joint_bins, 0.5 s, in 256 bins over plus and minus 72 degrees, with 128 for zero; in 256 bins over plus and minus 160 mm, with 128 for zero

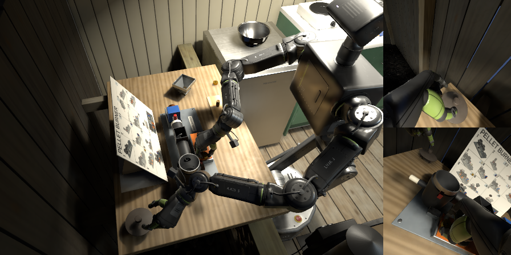R joints 68 7 -83 88 33 -83 79, 515 74 51, -1 3 -100, 100 4 -1, 9, tips 17 30 124, 17 63 125, 6 45 63, -10 43 56, -22 41 51. L joints 69 35 -74 61 19 -53 135, 756 327 110, 72 -27 -65, -33 -94 2, 35, tips 15 -12 124, 15 -81 125, 6 -44 74, -10 -40 66, -21 -39 60. Torso joints 465. Base. Camera 651 668 970, -8 -63 -77, -99 14 0

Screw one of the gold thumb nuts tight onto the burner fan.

128 129 128 130 128 127 129 0 124 125 132 128 127 128 128 128 128 128 128 128 128 128 128 128 129 128 131 127 127 129 93 128 128 128 128 128 128 128 128 128 128 128 128 128 128 128 128 128 128 128
